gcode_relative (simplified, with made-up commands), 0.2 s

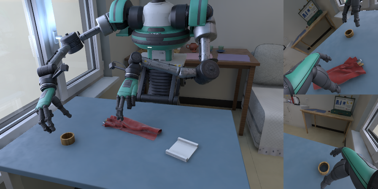R 608 -253 81, 0 48 -88, 100 0 0, 93, tips 15 -7 124, 23 99 125, 7 101 125, -10 40 66, -22 39 60. L 452 -47 74, -1 1 -100, -100 3 1, 92, tips 15 5 125, 24 -100 126, 6 -103 125, -10 -40 65, -21 -39 59. Base. Camera 1180 264 478, -88 -29 -39, -30 95 -3

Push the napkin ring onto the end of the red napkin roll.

T1 G91 G1 X4.1 Y1.1 Z-9.5 A0.0 B0.0 C0.0 S85.3
T1 M100 (thumb) -0.1 0.9 0.3
T1 M100 (index) -0.8 -2.8 -0.2
T1 M100 (middle) 0.0 -3.8 -0.5
T2 G91 G1 X-2.9 Y-16.1 Z-5.3 A0.1 B0.1 C-1.2 S86.1
T2 M100 (thumb) 0.2 -1.2 -0.4
T2 M100 (middle) 0.0 4.2 0.0
T2 M100 (ring) 0.0 0.0 0.7
